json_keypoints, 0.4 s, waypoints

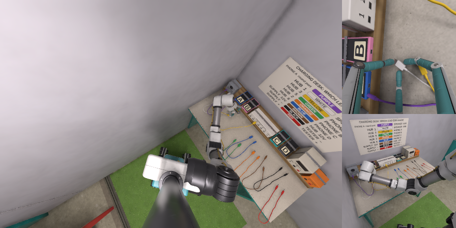R 607 -418 16, 16 -49 -86, -25 82 -51, 27, tips 0 -20 199, 17 10 199, -17 10 199. Base. Camera 31 7 1141, 35 9 -93, 24 -97 0
{"arm": {"points": [588.1, -359.0, 119.3, 612.7, -437.2, 28.5, 600.8, -398.3, 4.2], "thumb": [0.0, -20.3, 199.4], "index": [17.4, 9.7, 198.9], "middle": [-17.4, 10.0, 198.9]}, "base": [0.0, 0.0, 0.000]}

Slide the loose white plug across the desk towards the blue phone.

{"arm": {"points": [587.5, -359.2, 134.1, 612.4, -438.4, 43.9, 599.8, -397.3, 18.2], "thumb": [0.0, -20.0, 199.8], "index": [18.2, 10.8, 199.1], "middle": [-19.0, 10.8, 200.0]}, "base": [-0.1, 0.2, 0.000]}
